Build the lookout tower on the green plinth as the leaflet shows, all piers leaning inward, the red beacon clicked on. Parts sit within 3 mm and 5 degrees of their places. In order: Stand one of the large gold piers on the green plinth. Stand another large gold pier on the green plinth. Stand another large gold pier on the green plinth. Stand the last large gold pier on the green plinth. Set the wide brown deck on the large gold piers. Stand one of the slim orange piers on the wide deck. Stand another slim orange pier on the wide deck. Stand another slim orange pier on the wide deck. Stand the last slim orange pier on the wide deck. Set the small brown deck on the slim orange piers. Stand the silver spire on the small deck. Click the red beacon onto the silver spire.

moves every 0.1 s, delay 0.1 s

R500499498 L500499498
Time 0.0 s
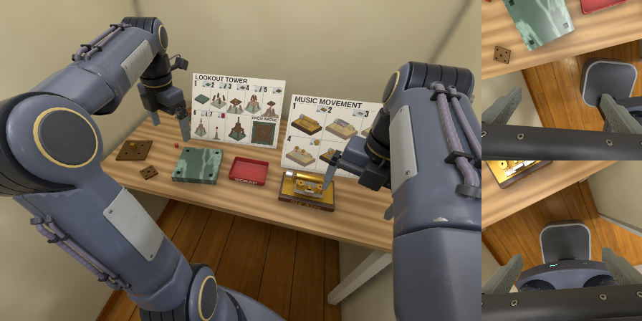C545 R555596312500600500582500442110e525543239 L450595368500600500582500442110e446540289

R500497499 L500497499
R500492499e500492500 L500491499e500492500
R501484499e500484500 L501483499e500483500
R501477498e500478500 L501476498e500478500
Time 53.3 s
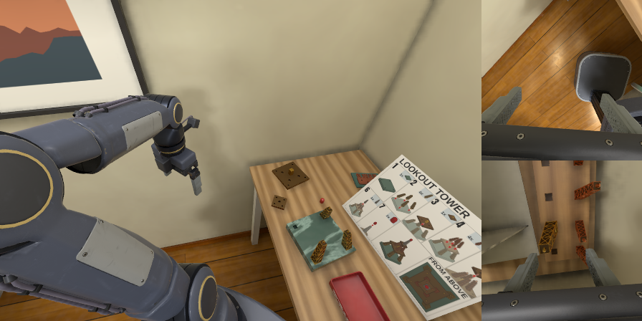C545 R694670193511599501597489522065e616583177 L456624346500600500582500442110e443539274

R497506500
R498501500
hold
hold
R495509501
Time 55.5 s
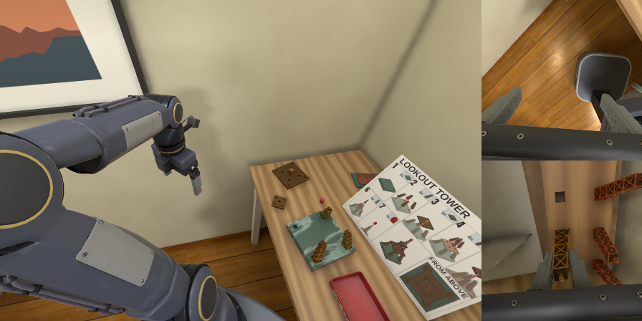C545 R690685193512599501597488521020e617588175 L456624346500600500582500442110e443539274

R498490500
R498481501
R499472505499498500500
R499470512500495500500
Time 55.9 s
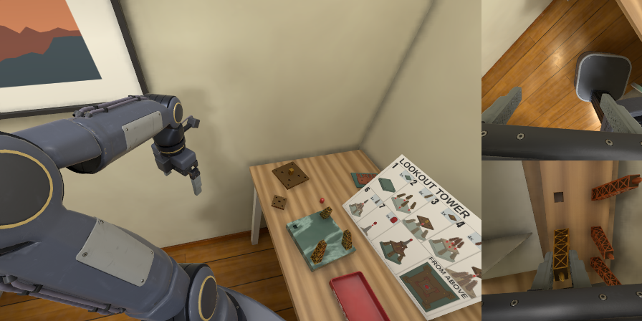C545 R690680194511599501597489522019e616584175 L456624346500600500582500442110e443539274

R500471519500493501500
R500474524500493501500
R500476529500493501500
R499476531500493500500
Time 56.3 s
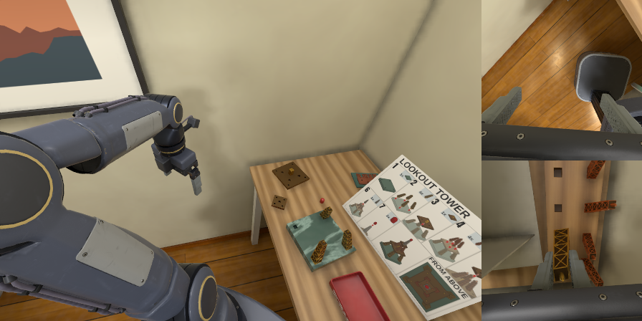C545 R690669202510599501595490531019e615579179 L456624346500600500582500442110e443539274

R497475535500491500500
R495473540500490501500e501492512
R493472544500490501500
R491469548500489501500
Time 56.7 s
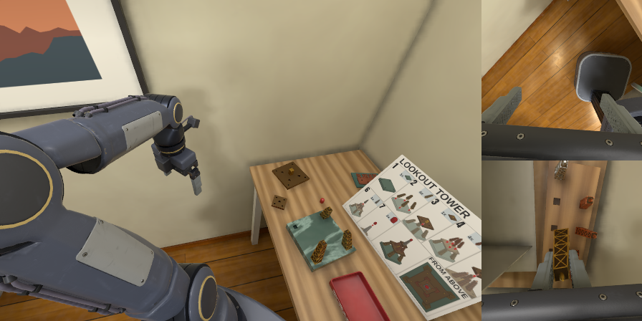C545 R689659217509600503590491542019e616576185 L456624346500600500582500442110e443539274

R488469549500488500500
R485470549501488501500
R482472548501488501500
R480472549501488501500
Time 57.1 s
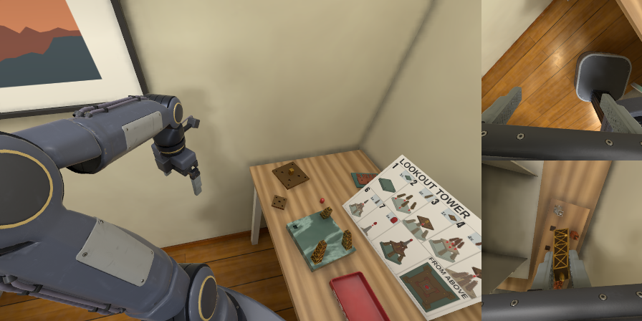C545 R684647237507600504582491557019e616571193 L456624346500600500582500442110e443539274

R478473548500488500500
R476474548501488500500e501494516
R473475547501488500500e501495516
R471477545501489501500e501496517
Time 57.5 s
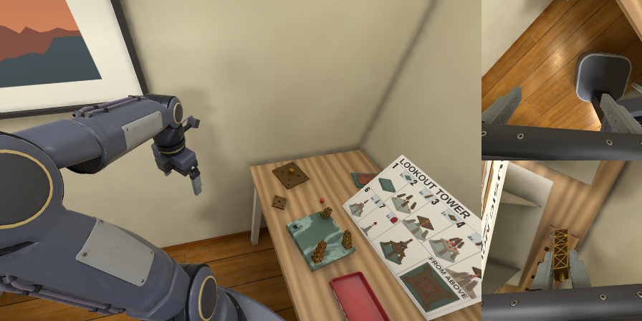C545 R675637257506600506571491570019e616568199 L456624346500600500582500442110e443539274

R468479546500488501500e500495519
R466482545501488500500e501495519
R464485543501488500500e500496518
R461488542501488500500e500497518
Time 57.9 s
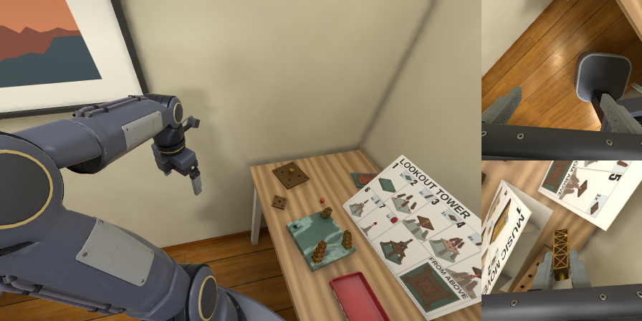C545 R662629275505600507558491581019e616566207 L456624346500600500582500442110e443539274

R456494540501488500500e500498518
R455500537501489500500e500498516
R453505534501488500500e501499516
R452509531501488501500e502501516
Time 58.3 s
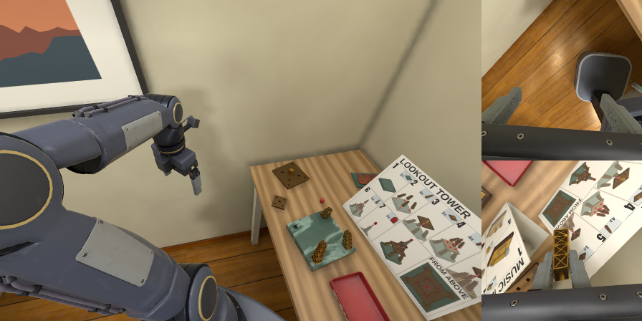C545 R645627292504600509544490589019e616565214 L456624346500600500582500442110e443539273

R450514529501488501500e503503517
R452517527501489500500e503505519
R451520528502488500500e504506522
R451521527502488500500e504508525
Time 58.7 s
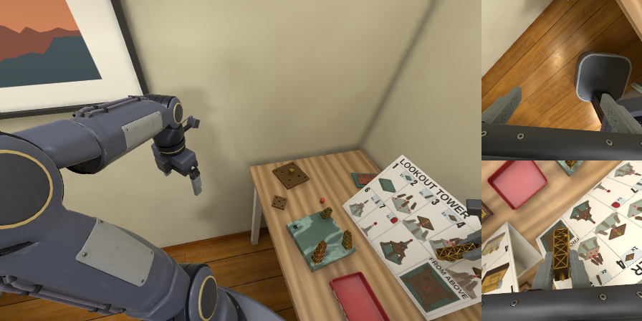C545 R625634304502599510528490595019e617566222 L456624346500600500582500442110e443539273

R452521527501488500500e504510529
R452521527501488500500e503511532
R454521528502488500500e502512534
R453522528502488500500e500514537
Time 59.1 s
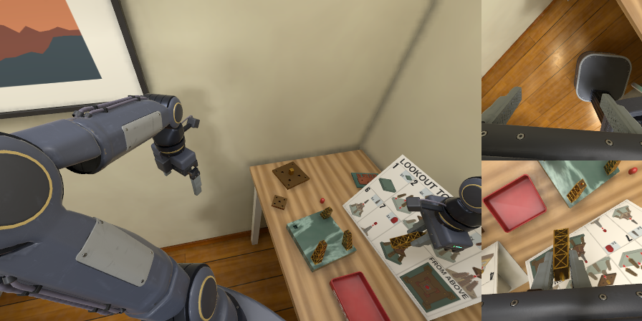C545 R605643316500599512511488599019e618571234 L456624346500600500582500442110e443539273

R453522528502488500500e497515540
R454522528502488499500e494516541
R455522528502488499500e491517542
R454523528502488500500e488519544
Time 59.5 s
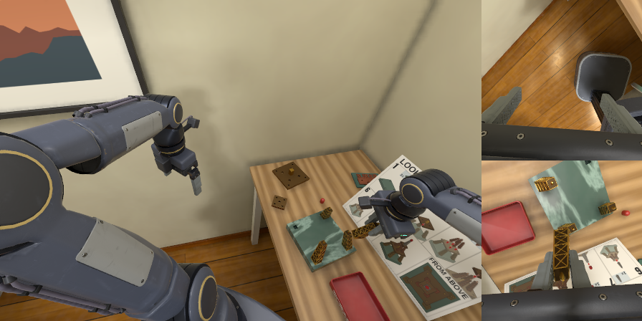C545 R587652327499599514494486599019e616577251 L456624346500600500582500442110e443539273

R455523528502488500500e485519543
R456524528502489499500e482520542
R457526528502489499500
R458527527502489499500
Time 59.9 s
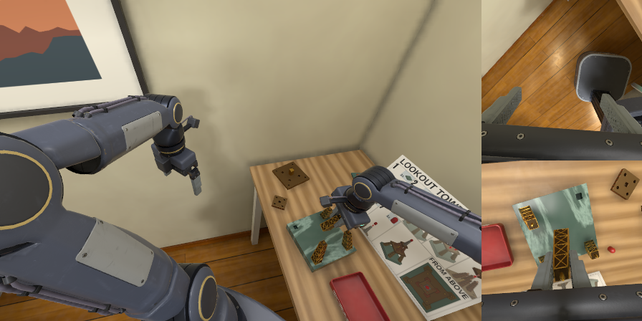C545 R568662339497599515478485596019e609585268 L456624346500600500582500442110e443539273

R463527524502489500500
R472526518502491500500
R485521509501494500500
R495515503
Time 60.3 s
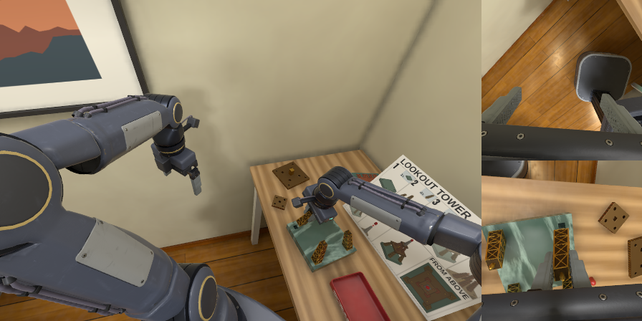C545 R554674349495599516464483592019e602593280 L456624346500600500582500442110e443539273

R500507499
hold
hold
hold
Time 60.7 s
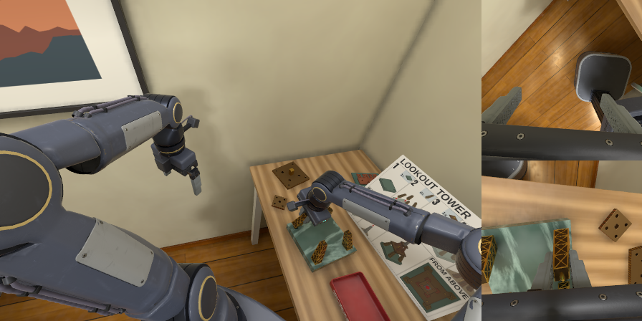C545 R554677349495599516463483591019e601594280 L456624346500600500582500442110e443539273

hold
hold
hold
R501499498
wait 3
R500500499501500500500
R501503499
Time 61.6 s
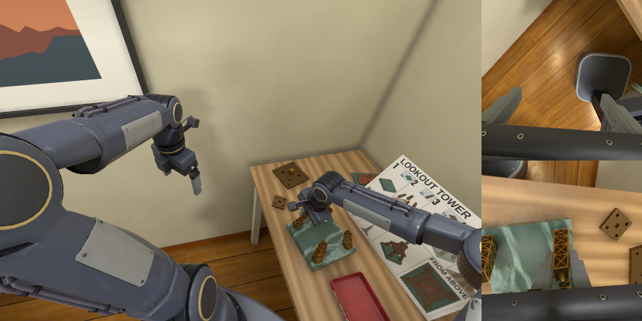C545 R554677349495598517463483591019e602594280 L456624346500600500582500442110e443539273

R501505498501501500500e503506500
R500505498
R500505498
R500505499
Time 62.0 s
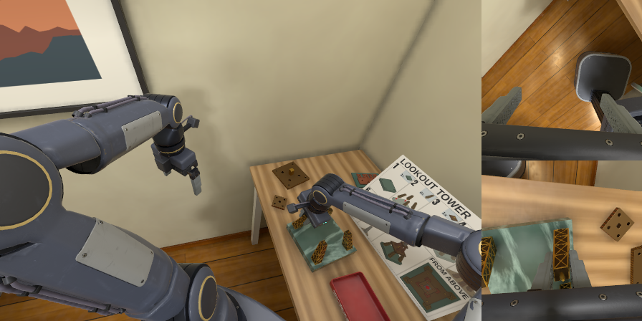C545 R554680349495598518464482592019e602596280 L456624346500600500582500442110e443539273

R501505499
R500505499
R500505499
R500505499
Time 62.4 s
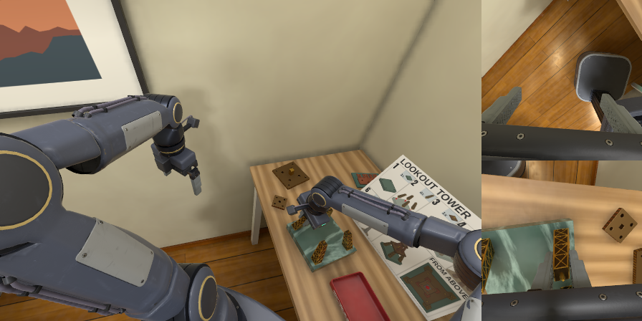C545 R554682349495598517464482592019e602597281 L456624346500600500582500442110e443539273

hold
hold
R500501498500500500510
R500501498500500500509
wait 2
